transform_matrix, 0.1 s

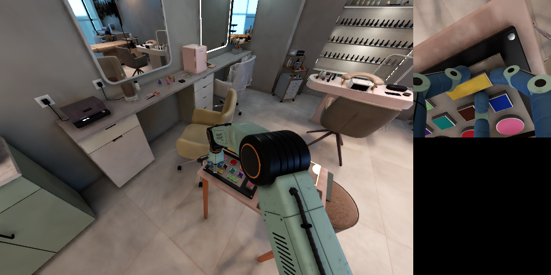R 494 329 27, -1 -2 -100, 97 26 -2, 28, tips 0 -24 146, 16 10 145, -20 11 145. Base. Camera 50 235 689, 69 22 -69, 31 -95 0
matrix: -0.260 0.965 -0.011 0.494 0.965 0.260 -0.024 0.329 -0.021 -0.017 -1.000 0.027; gripper: 0.028; thumb: 0.000 -0.024 0.146; index: 0.016 0.010 0.145; middle: -0.020 0.011 0.145
base: 0.000 0.000 0.000

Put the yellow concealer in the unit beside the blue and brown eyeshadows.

matrix: -0.260 0.965 -0.012 0.495 0.965 0.260 -0.024 0.325 -0.021 -0.018 -1.000 0.038; gripper: 0.032; thumb: 0.000 -0.023 0.146; index: 0.019 0.010 0.146; middle: -0.023 0.012 0.146
